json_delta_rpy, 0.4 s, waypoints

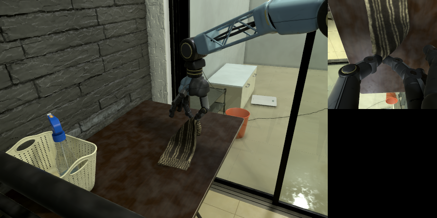R 965 -240 848, 0 -3 -100, 99 -12 1, 0, tips 0 -12 177, 30 95 176, 0 11 179, -30 94 176. Camera 632 565 1299, 46 -78 -43, -87 -49 -5

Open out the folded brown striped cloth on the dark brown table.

{"arm": {"position": {"x": -50.1, "y": -24.4, "z": -52.3}, "rotation": {"roll": -0.4, "pitch": -1.4, "yaw": -6.6}, "thumb": {"thumb_x": 0.0, "thumb_y": 13.5, "thumb_z": -5.9}, "index": {"index_x": 0.0, "index_y": 0.5, "index_z": -0.2}, "middle": {"middle_x": 0.0, "middle_y": -21.9, "middle_z": -9.5}, "ring": {"ring_x": 0.0, "ring_y": 0.3, "ring_z": 0.0}}}
